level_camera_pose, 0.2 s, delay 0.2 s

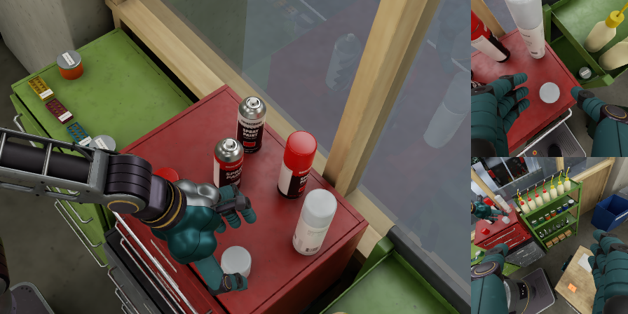R -331 855 -203, 73 60 32, 22 23 -95, 202, tips 0 -119 232, 37 116 235, 0 116 235, -37 116 235. L 45 1121 468, 53 85 4, 8 0 -100, 105, tips 0 68 232, 37 -65 235, 0 -65 235, -37 -65 235. Camera 1225, 4 85 52, 100 -4 0
R417714199573560532522523405202t500500500i500500500m500500500r500500500 L511780367553585504508500400105t500500500i500500500m500500500r500500500

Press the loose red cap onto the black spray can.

L511792367553585504508500400069t500481500i500519500m500519500r500519500
